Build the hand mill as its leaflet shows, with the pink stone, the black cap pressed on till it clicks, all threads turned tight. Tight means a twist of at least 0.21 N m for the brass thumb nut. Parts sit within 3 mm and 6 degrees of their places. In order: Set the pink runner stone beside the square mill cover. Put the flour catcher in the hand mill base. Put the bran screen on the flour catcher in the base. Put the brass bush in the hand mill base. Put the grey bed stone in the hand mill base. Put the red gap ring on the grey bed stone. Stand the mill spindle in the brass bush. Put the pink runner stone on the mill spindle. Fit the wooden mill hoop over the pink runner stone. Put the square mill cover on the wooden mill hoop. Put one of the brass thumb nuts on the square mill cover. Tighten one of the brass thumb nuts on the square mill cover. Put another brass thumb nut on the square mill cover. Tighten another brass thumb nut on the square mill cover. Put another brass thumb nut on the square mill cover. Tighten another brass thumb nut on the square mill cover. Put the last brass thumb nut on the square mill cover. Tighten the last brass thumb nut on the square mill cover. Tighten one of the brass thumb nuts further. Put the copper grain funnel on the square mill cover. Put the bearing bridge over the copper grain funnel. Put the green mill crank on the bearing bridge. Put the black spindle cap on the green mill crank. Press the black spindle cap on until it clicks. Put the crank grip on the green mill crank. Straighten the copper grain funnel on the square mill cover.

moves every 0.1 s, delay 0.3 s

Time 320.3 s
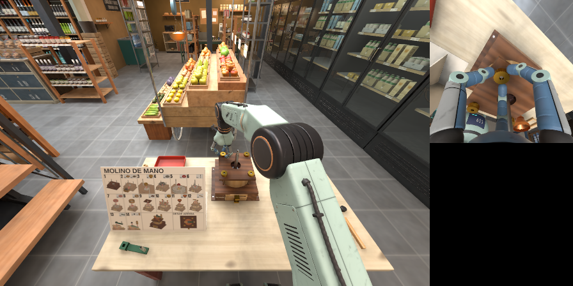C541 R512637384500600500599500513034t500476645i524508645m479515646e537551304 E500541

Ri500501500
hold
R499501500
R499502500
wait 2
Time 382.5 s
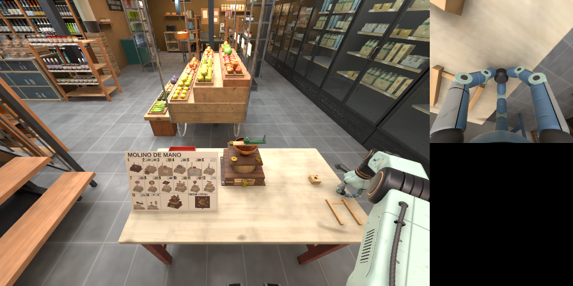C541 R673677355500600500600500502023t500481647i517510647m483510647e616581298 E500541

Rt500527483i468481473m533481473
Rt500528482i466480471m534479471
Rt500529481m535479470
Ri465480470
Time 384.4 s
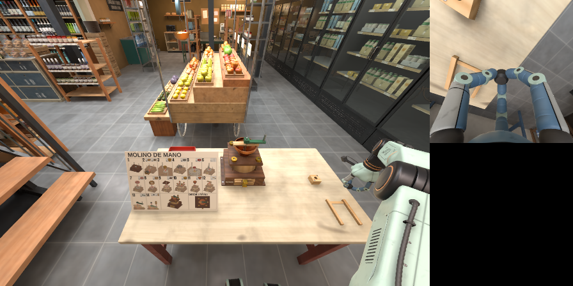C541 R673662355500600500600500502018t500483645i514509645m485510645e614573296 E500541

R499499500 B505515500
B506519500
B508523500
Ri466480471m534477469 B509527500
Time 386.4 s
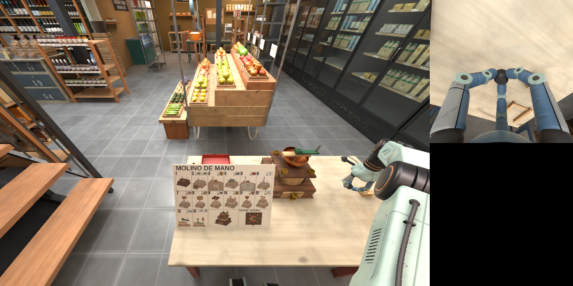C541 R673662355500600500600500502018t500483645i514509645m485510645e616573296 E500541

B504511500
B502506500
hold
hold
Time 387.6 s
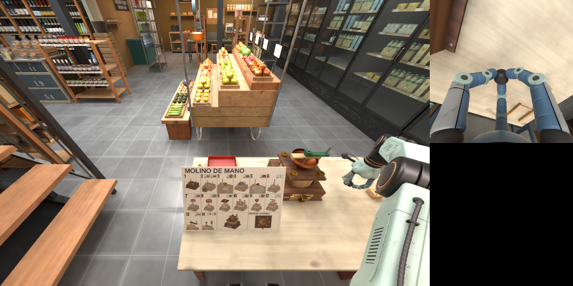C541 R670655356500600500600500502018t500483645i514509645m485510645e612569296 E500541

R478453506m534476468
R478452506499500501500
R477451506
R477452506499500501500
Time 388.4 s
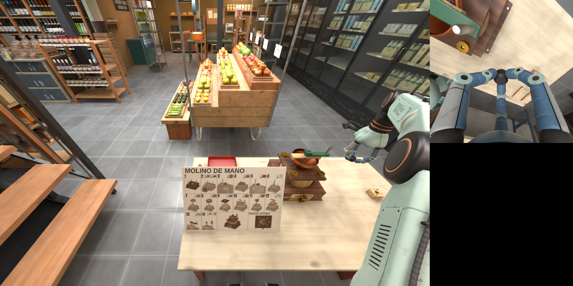C541 R650613361499600499600501502018t500483645i514509645m484509645e598548292 E500541

R452490514498500501500
R450498514i467480472m535477468
R452505513499500502500
R456509511
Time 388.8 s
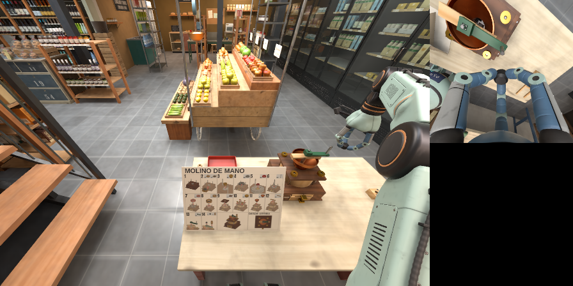C541 R633600364499600497600501503018t500483645i514509645m484509645e590543292 E500541

R467512508
R478511506
R489507503
R497502501
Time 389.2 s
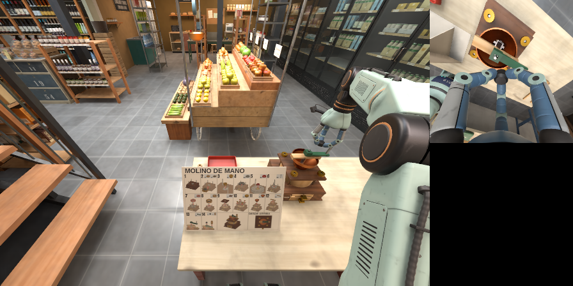C541 R613603369497600495600503503018t500483645i514509645m484509645e581539292 E500541

hold
hold
hold
hold
R500500500499500500500
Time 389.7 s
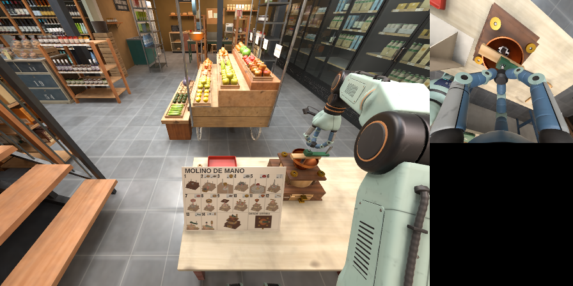C541 R609605370497600496600503503018t500483645i514509645m484509645e578538293 E500541

hold
hold
R500507501499500501500
R501514501
R501515501499500500500t499529481i468479473
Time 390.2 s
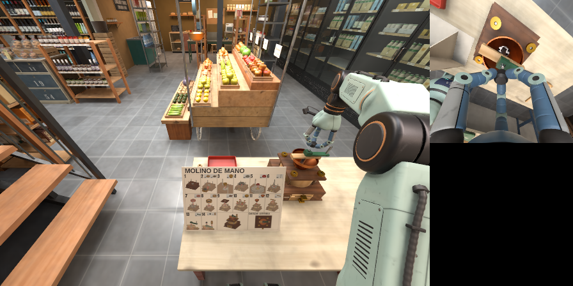C541 R609605370497600495600503503018t500483645i514509645m484509645e578539293 E500541

R500511500
R500506500
R500502500
hold
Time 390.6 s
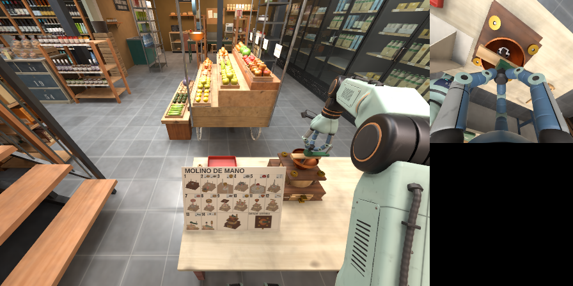C541 R609610371496600493600504503018t500483645i514508645m484509645e579540294 E500541

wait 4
R501500501
hold
hold
hold
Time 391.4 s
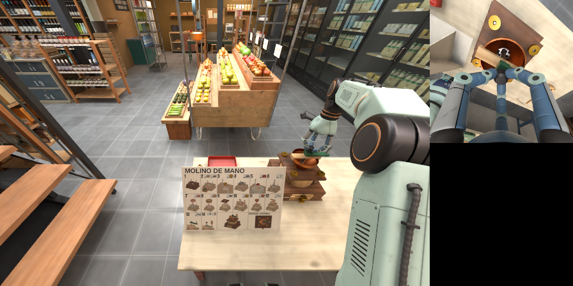C541 R609611371497600493600504503018t500483645i514508645m484509645e579540294 E500541

R500503500
R500506500
R500505500
hold
hold
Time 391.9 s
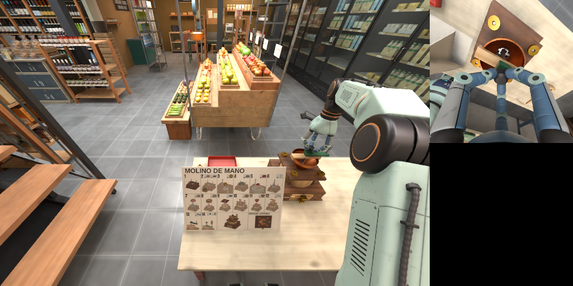C541 R609612371497600493600504503018t500483645i514508645m484509645e579541295 E500541

hold
Rt500516492i482488489m520486487
Rt500501500i499500500m501500500
Rt500498500i502501500m498501500
Rt500496500i503502500m497502500
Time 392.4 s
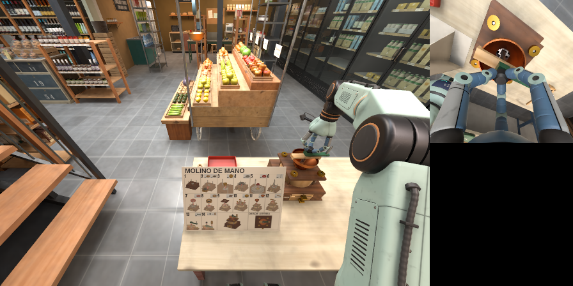C541 R609613371497600493600504503018t500483645i514508645m484509645e579541295 E500541

Rt500493500i507504500m494503500
Rt500491500i508505500m493504500
Rt500494501i506504501m495503501
hold
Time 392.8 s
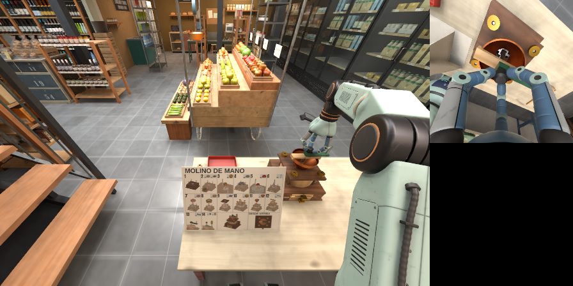C541 R609613371497600493600504503026t500479646i517510646m482511646e579541295 E500541

hold
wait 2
R499494499502500499500t500505500i496497500m505497500
R499488498504500498500
R499486498505500498500t500505500i496497500
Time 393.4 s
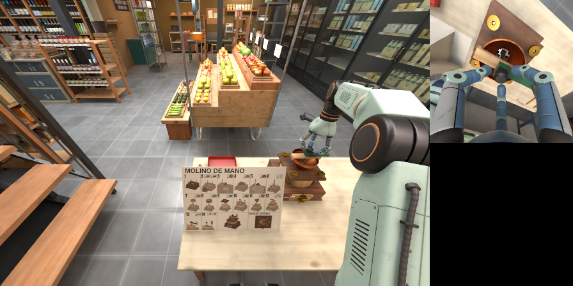C541 R609613371497600493600504503040t500472647i524514647m476514647e579541295 E500541

R499489498504500498500t500505500i496497500m505497500
R499493499t500505500i496498500m505497500
R500497500t500505500i496498500m505497500
Rt500505500i495498500m505497500
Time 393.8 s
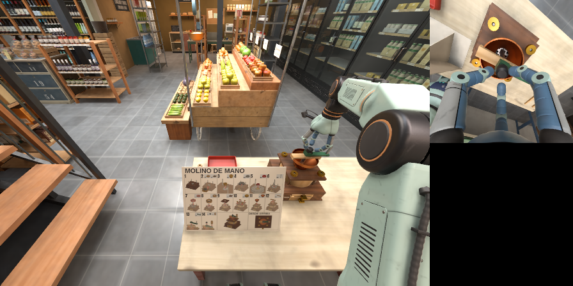C541 R609608370499600499600501503030t500477647i520511647m480512647e577537291 E500541

Rt500505500i496498500m505497500
R500501500t500505500i495497500m505497500
Rt500505500i495497500m505497500
R500502500t500505500i495497500m505497500
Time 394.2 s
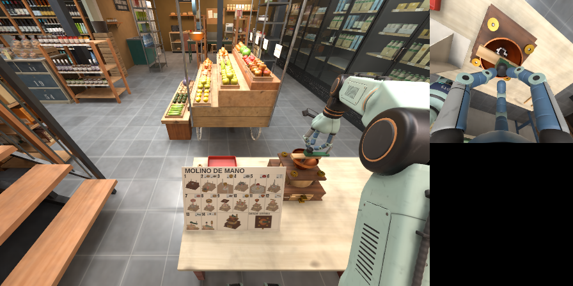C541 R609607370500600500600500503018t500483647i515509647m486508647e576536290 E500541

R500502500t500505500i495497500m505497500
R500503500t500505500i495497500m505497500
R500505500t500505500i495497500
R500507500t500502499i498499499m503498498
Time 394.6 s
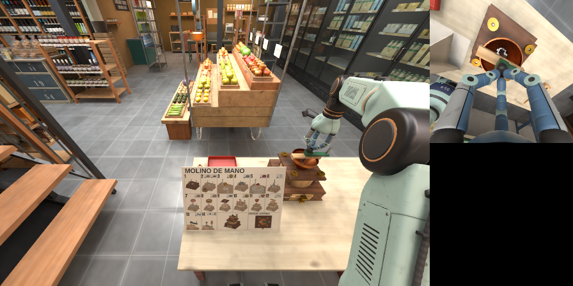C541 R609608370500600500600500503006t500489647i510506647m491505647e576536290 E500541

R499508500t500505497i494496496m507496496
R500510500t500506497
R500511501i494497497
R500511501t500508497i491496496m510495496
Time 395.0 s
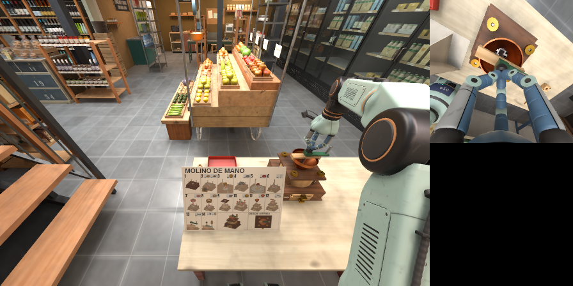C541 R609609370500600500600500503000t500492647i508504647m494503647e577536290 E500541

hold
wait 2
R500500501t500507496m509495495
R498489501t500499498i499500498m501499498
R487482503t500485500i512507500m487507500
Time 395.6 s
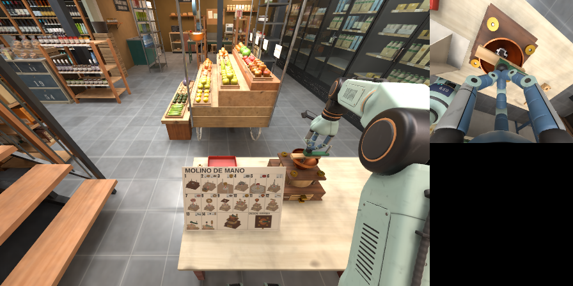C541 R609609370500600500600500503000t500492647i507503647m495503647e577536291 E500541

R472483504501500500500t500479500i521512500m478512500
R458493505t500478500i520512500m479513500
R450503507501500500500
R447513508502500500500i506504500
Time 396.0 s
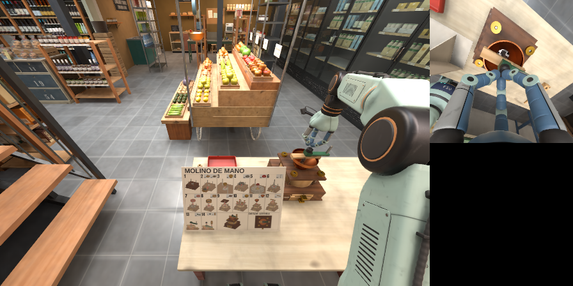C541 R605604371500600500600500503010t500485647i511506646m490506647e575535290 E500541

R448519508
R449522507502500501500m499500500
R449523507502500501500
R450522507502500500500
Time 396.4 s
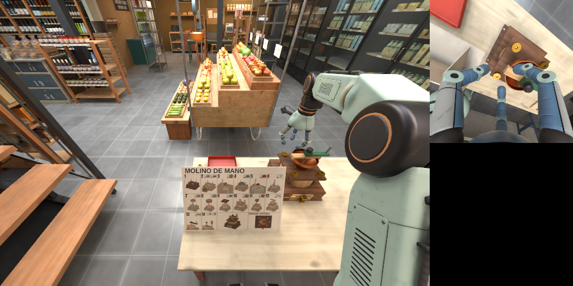C541 R584607373500600502600500503049t500467646i528516647m472516647e567531288 E500541

R450522507502500500500
R450523507502500501500
R450523507503500501500
R450523507
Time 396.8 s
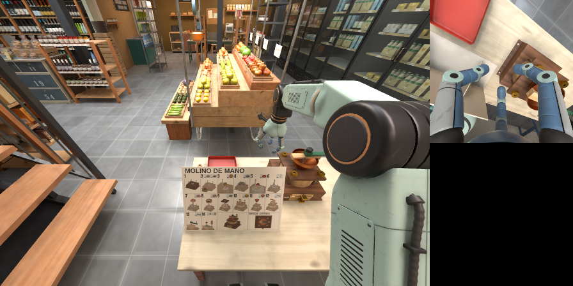C541 R561617376501600505600499503049t500467646i528516647m472516647e559532289 E500541

R451523506502500501500
R451522507503501501500
R450522507
R450522507502500500500
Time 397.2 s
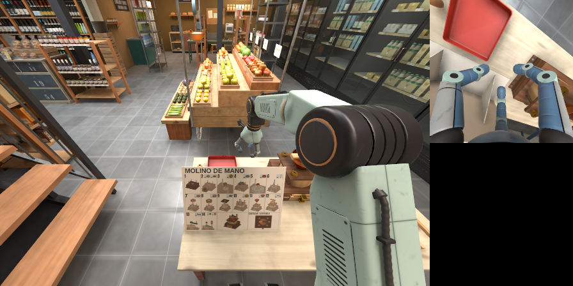C541 R539627379500600507600500503049t500467646i528516647m472516647e551535292 E500541

R449523507503500500500
R451523507
R451523507502500501500
R450523508502500501500
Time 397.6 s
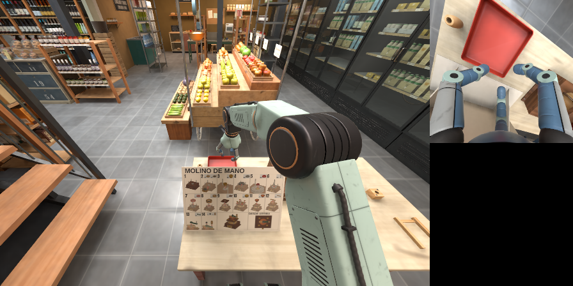C541 R517637382501599511600499502049t500467646i528516647m472516647e541541297 E500541

R450523507502500501500
R453523507
R457523506502500500500
R471521504
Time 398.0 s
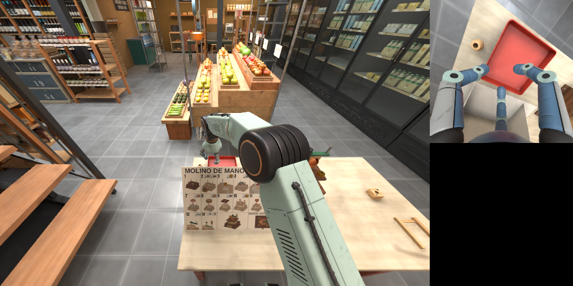C541 R495647384500599513600500502049t500467646i528516647m472516647e530551302 E500541

R484518502
R494511501
hold
R500500500
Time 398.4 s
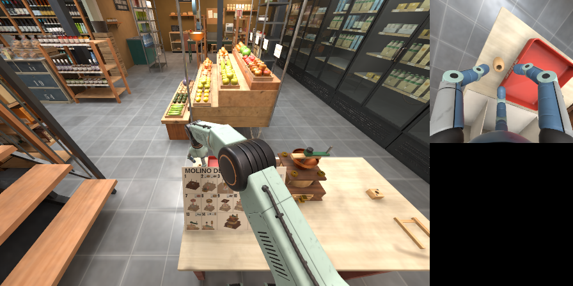C541 R480657386501599515600499502049t500467646i528516647m472516647e520564305 E500541

hold
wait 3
R501509502500500501500t500505500i495497500m504498500
R501518503
R501522502m504498500
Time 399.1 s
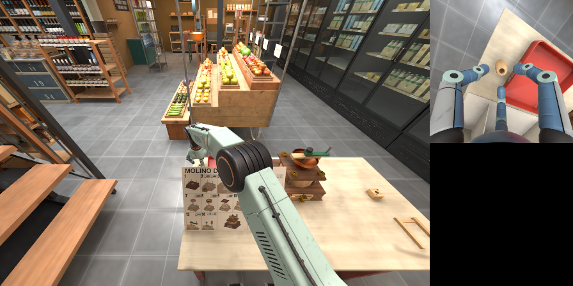C541 R478658386500599515600500502049t500467646i528516647m472516647e519566306 E500541

R500522501t500503499i495497498m505497498
R500519500t500511496i486492494m514492494
R500514500t500503499i495497498m505497498
R500507500t500508498i491495497m509495497
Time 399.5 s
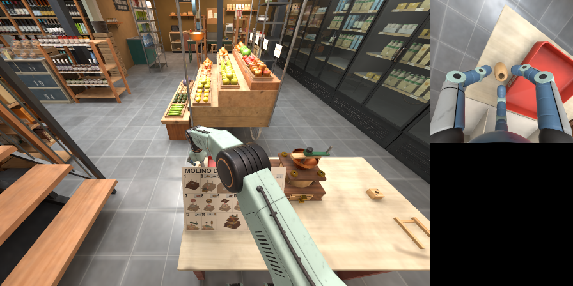C541 R479665387499599515600501502041t500472646i524514647m475514647e519569307 E500541

Rt500495502i507504503m493504503
Rt500495503i508505504m492504504
Rt500494503i509505503m491505504
Rt500498501i503502501m497502501
